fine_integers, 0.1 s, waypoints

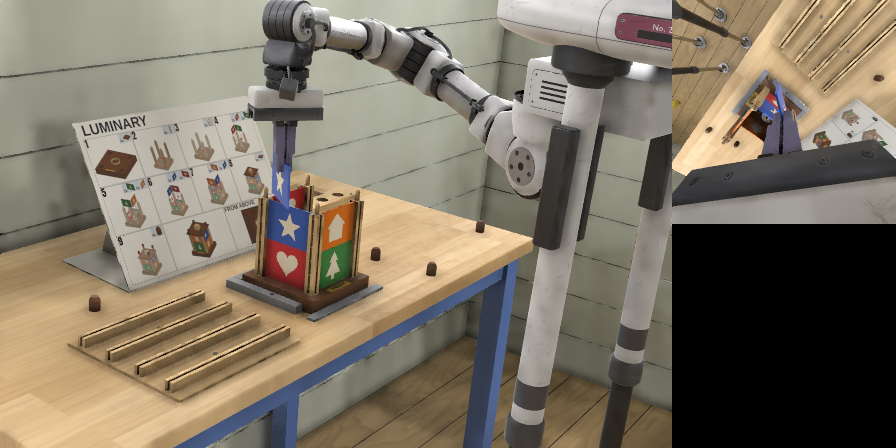R 539 294 1095, -4 2 -100, 46 89 0, 2. Base. Camera -516 1288 1509, 64 -69 -33, -71 -70 7
53881,29382,109456,-7340,-30090,-96,193,0,0,0

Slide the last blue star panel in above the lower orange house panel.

54077,26335,110393,-5978,-30324,8,0,-43,-27,3
